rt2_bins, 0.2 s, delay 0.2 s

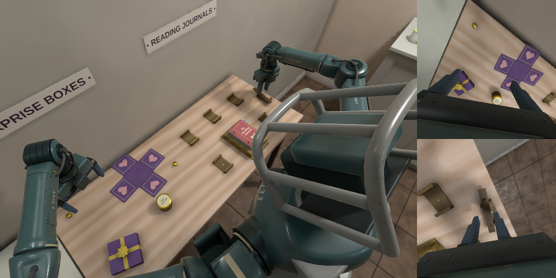R 533 -413 60, 0 -1 -100, -8 -100 1, 31. L 462 410 185, 1 0 -100, 50 -87 0, 110. Base. Camera 33 274 822, 46 -34 -82, -60 -80 -1

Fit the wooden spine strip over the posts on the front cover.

0 128 127 121 128 128 128 201 128 128 128 128 128 128 0 128 128 128
